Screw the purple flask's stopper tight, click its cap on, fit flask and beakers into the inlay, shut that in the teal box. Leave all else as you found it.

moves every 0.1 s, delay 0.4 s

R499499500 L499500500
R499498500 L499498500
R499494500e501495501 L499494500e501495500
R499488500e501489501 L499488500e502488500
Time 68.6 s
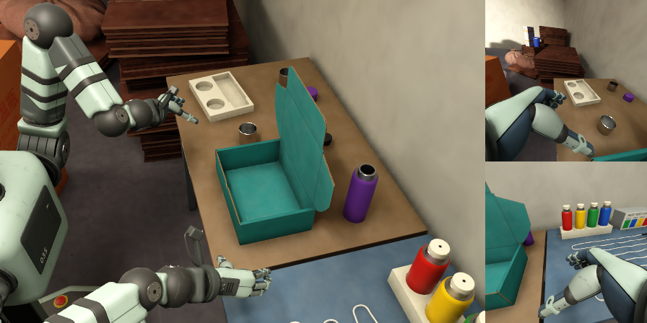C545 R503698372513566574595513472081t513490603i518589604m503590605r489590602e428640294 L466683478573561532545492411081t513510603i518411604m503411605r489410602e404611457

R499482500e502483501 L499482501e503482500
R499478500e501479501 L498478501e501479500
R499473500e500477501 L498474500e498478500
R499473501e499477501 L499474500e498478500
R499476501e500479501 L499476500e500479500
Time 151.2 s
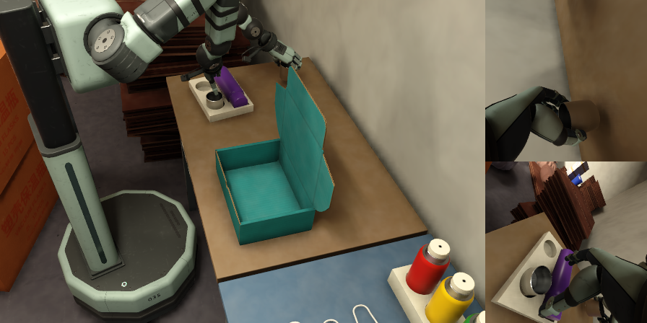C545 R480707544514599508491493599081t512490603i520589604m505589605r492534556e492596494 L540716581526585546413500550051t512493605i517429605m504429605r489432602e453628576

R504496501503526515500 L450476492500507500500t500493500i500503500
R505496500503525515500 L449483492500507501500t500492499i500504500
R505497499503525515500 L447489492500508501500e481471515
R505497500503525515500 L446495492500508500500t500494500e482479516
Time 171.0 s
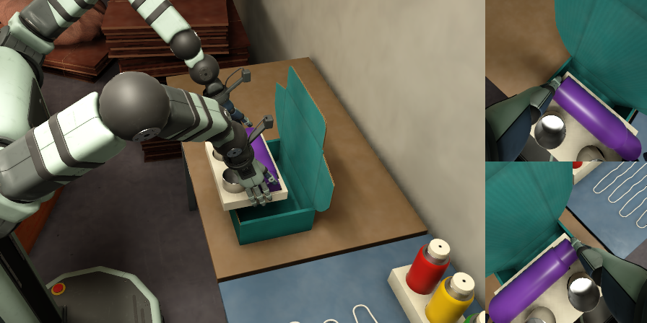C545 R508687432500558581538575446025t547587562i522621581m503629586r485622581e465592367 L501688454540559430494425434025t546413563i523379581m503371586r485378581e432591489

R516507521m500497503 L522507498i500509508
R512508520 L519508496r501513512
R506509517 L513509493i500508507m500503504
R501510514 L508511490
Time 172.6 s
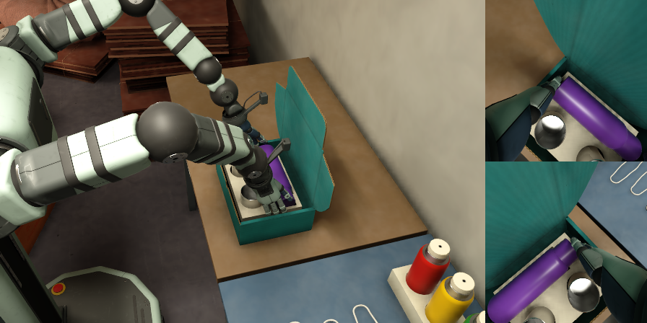C545 R519710437500558581538575446025t547587562i522621581m504628586r485622582e473613376 L512710459540558430494425434025t546413563i523380581m504371586r485378582e443612488

R494503512 L501504488r500513513
Rr500488512 L501502488
R494500512
Lm500502502
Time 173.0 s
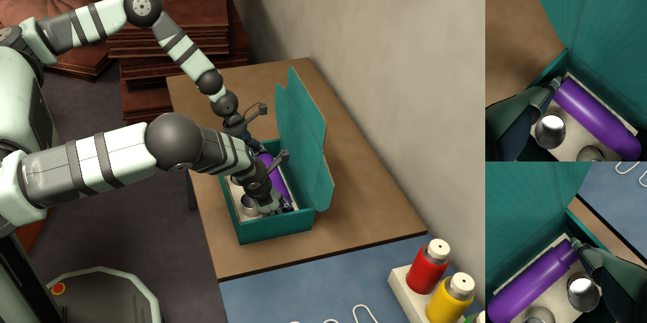C545 R519717437500558581538575446025t547587562i522620581m504629586r485622582e474618377 L512716459540558429494425434025t546413563i523380581m504371586r485378582e444616487

Rr500489511 L502499488r500513512
Ri500491508m500497503
R495500510504498501500m500498503 L502500490497501499500
R496501508502498501500 L501500492499501500500r500512511
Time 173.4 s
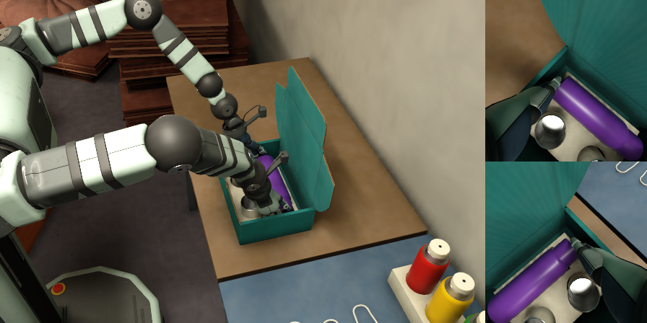C545 R519717437500559581539575446025t547587562i522620581m504628586r485622582e474618378 L512718459540558430493425434024t546413563i522380581m504372586r485378582e445617487

R496502507501498500500r500489511 L500501494500501500500m500501502r500512511
R497502505501499500500i499491508r500491509 L500501496500501500500m500501502r500513510
R497502503500499500500m500499501 L499501498501501500500i500506506
R498503502499499500500m499502498r500491507 L499501499501501500500m500499500
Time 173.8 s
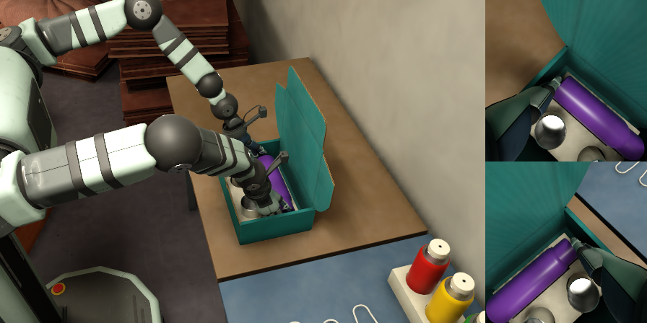C545 R519718437500560580539574445024t547587562i523619582m504627587r485621583e474618379 L512718459540560430494426433024t546413563i522380582m504373587r485379583e445617486

Ri500495505m499503496r500493505 L500500498500501500500m500499499r501508506
R497501503i500497503m499505495r501494504 Lr501506505
R497500503m499505494r501496502 Li500503503r501505505
R497499503m498506493r501496501 L499498497i500503503m499499499r501505504
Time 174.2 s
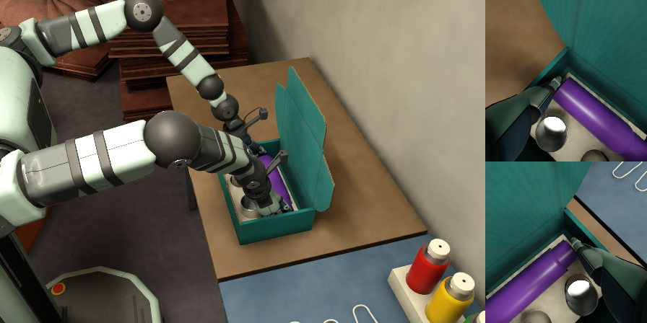C545 R519718436501564577540570441020t547587562i522616586m504624591r485617587e473618381 L512719460539564433495430429021t546413563i522383585m504375590r485383586e445617484

Ri500498502r501498500 Li499502502m499499498r500504504
R497498503i500499501m499503496r501499498 L500497497m499498498
Ri499500500m499503495r500500498 L500497497i499502502m499498497r500503503
R498497502i500501499m499499500r500501498 L500496497i500501501m499496496r501503503
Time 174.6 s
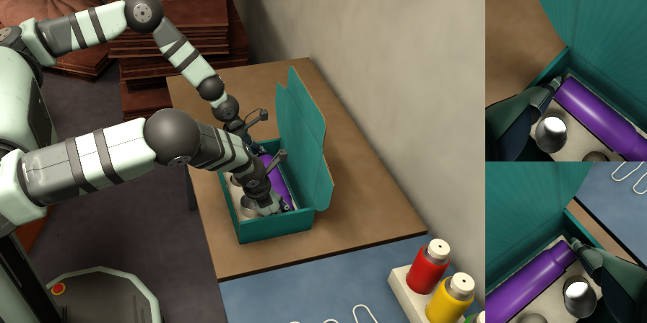C545 R519719436500565576540570441021t547587562i522614588m504627588r485615590e473618381 L512719460538565434495430428022t546413563i523383585m504374589r485383586e445617484

Ri500502499m499502496 Lm500497496r501502502
Ri500502498r501500500 Li500500501m500497496
R498498500m500503495r501501500 Lm501498497r501502502
Ri500501499m500502496r501501499 Lm501498498
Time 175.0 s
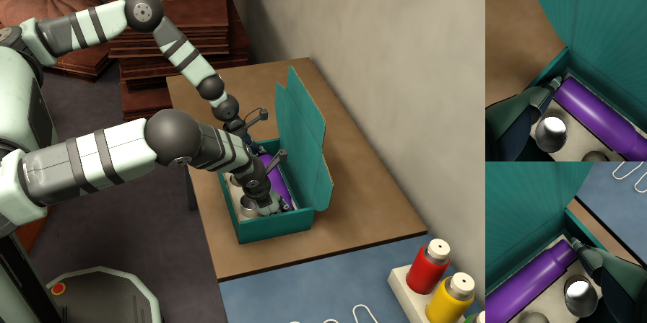C545 R519719436500564577540570441023t547587562i522617585m503629586r485617585e473618381 L512719460538564433495430429022t546413563i522382584m503374589r485382585e445616484

Rm501501499r500501500 Li501498498r501501501
Rm501500499r500500501 Lr501500500
Ri500501499m501500499r500500501
Ri500500499r500499502 Li500499498m500498498r501500500
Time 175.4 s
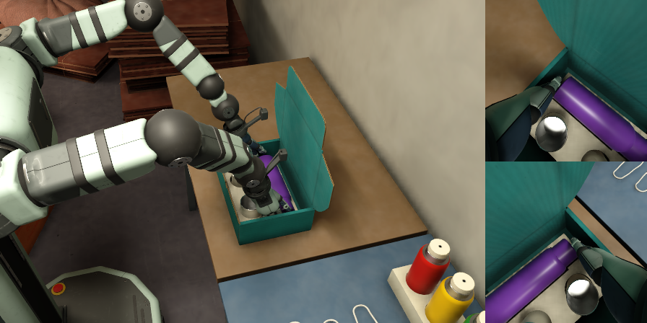C545 R519718436500563577540571442024t547587562i522619583m503629586r486619583e473618380 L512718460538564433494429430024t546413563i522381583m503372587r485381585e445616484

Ri500501498r500499501 L499499500i500499498r501500500
Ri500500499m500500501 Lm500500499
Rm500501500 Li500499499
Ri500499500 Lm500499498r500499499
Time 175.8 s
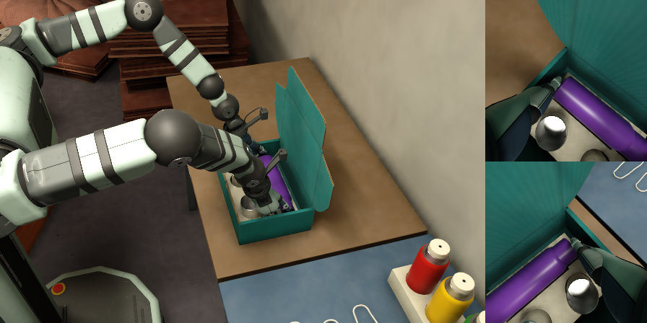C545 R518718437500563578540571442025t547587562i522621581m504628586r486621583e473618380 L512718459538563433494429430026t546413563i523379582m504370585r485380584e445616484

Ri500500498m500500499 Lm500499499r499499499
Li500498498
Rr500501499 Lm500499498r499499499
R499497500i501501497 L499497500m500498497
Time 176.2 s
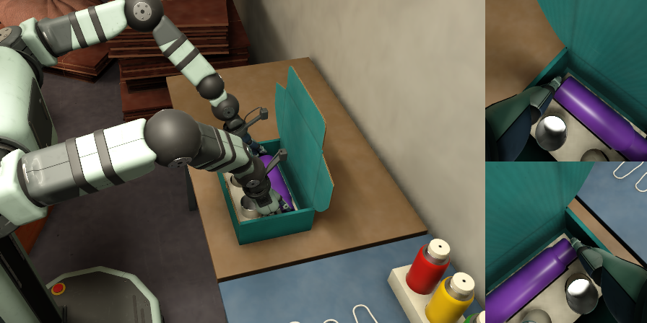C545 R519718437500563577540571442025t547587562i522620582m504629586r486620583e473618380 L512718459538563433494429430025t546413563i523380582m504372587r486380583e445616484

R499491500i501501497m500501498 L499491500m500499499
R499486501i501501496m500501498 L499486499
R499484500i500502495m500502497 L498485499m500498497
R498483500i500502497 L498483500
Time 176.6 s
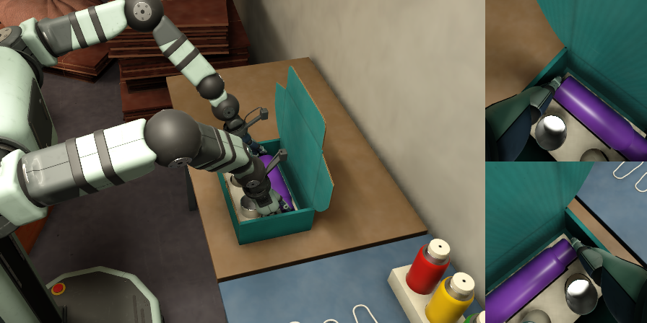C545 R519718436500563577540571442024t547587562i522620582m504628587r486621583e473618380 L512718459538563433494429430026t546413563i523379581m504371586r485378582e445616484

R499479501i500500501m500502496 L499480499
R499474501 L500474498
R498468501 L499468498m500498498
R498464501 L499463498
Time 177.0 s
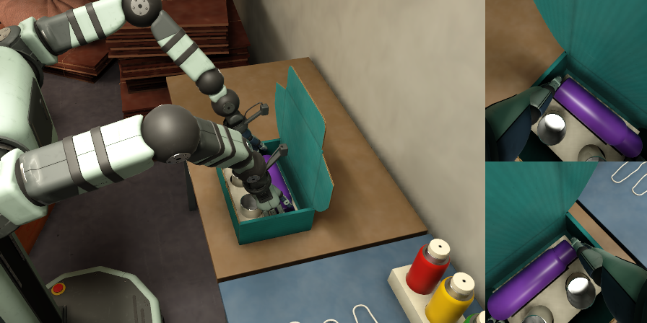C545 R518713437500563578540571442025t547587562i523621579m504627588r486621582e472613379 L512713459538563433494429430026t546413563i523379581m504371585r485378582e444611485

R498463501 L499463497
R498469501 L499469498m500499498
R499484501 L499483499m500500499
R500496500 Lm500501501
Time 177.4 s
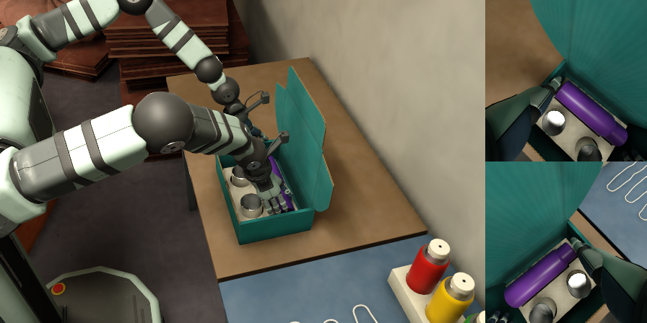C545 R518701438500563578540571442024t547587562i523621581m504627588r486621582e469604378 L512702459538563433494429430026t546413563i523379581m504371586r485378582e440602485

hold
hold
hold
hold
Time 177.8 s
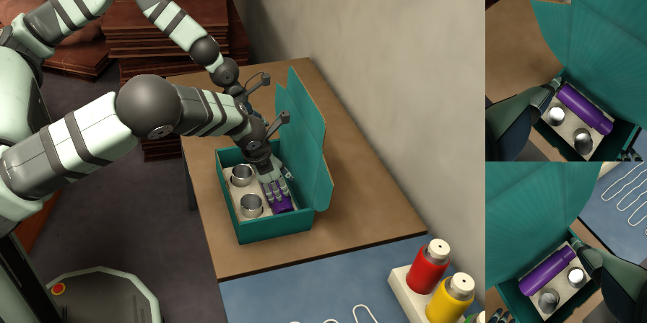C545 R518691438500563578540571442024t547587562i523620581m504627588r486621582e467599377 L512691458538563433494429430026t546413563i523379581m504370584r485378582e438597485

R498498499
hold
R499499500 L499499500
hold
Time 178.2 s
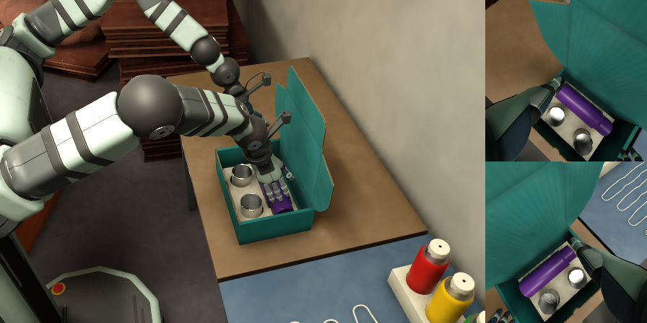C545 R518692438500563578540571442024t547587562i523620581m504628588r486621582e467599376 L512692458538563433494429430026t546413563i523379581m504371585r485378582e438597485

hold
R498479503503499497500 L496489496499502492500
R498458507507497494500 L494479493497504485500
R497447508509496492500 L492473492496504481500
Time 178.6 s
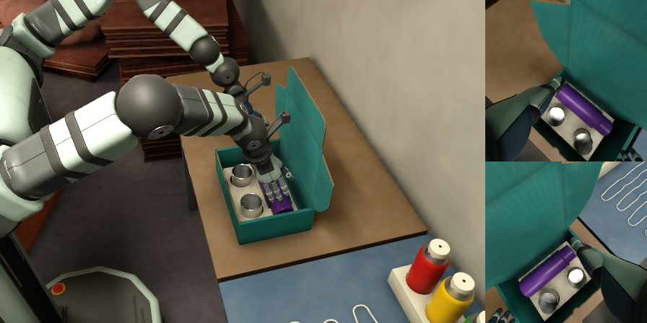C545 R518691438500563578540571442024t547587562i523620581m504628588r486621582e467599376 L512692458538563433494429430026t546413563i523379581m504371585r485378582e438597485

R497449508509496492500 L491474493496504481500
R499448509510497493500 L493475493497505481500
R500450509509497493500 L494477493497505482500
R499450509509497493500m500502497 L495478491497505482500
